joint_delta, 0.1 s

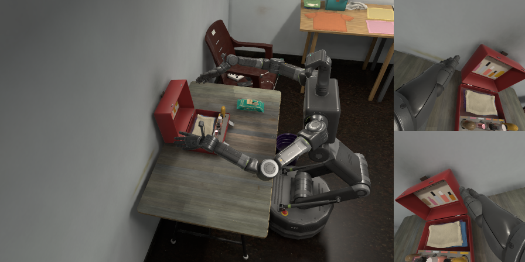R joints 79 44 -57 68 96 -49 51, 694 -211 977, 9 86 -50, 96 -21 -21, 30, tips 55 104 74, 27 143 97, 4 154 102, -17 145 97, -40 123 85. L joints 76 49 -49 69 94 -57 52, 679 277 993, 12 -86 -50, -93 -28 25, 30, tips 56 -104 75, 27 -144 97, 4 -153 102, -17 -145 98, -39 -120 88. Torso joints 215. Base. Camera 315 1461 2257, 20 -68 -71, -97 -24 -4

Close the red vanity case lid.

R482481531469540519502500i501500500m500500500r500500501l500500500 L482466521481522539518501t499500500i500500500m500500500r500500500l499498497 B500500500
